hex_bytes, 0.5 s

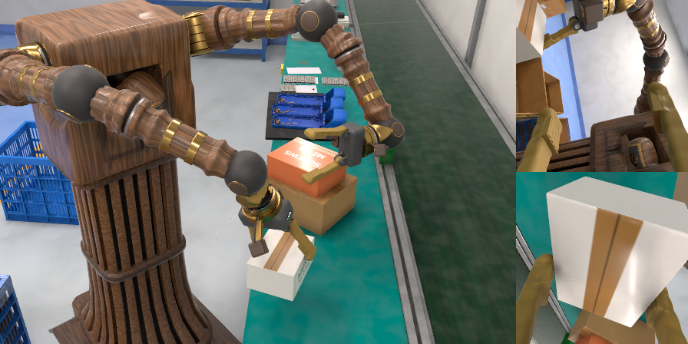R 52 640 774, 33 92 22, -87 21 44, 92. L 113 543 948, -86 0 -51, 0 -100 0, 90. Camera 772, 0 52 85, 100 -1 0

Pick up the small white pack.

42A87F5326D57424D92B7800800800800800800194
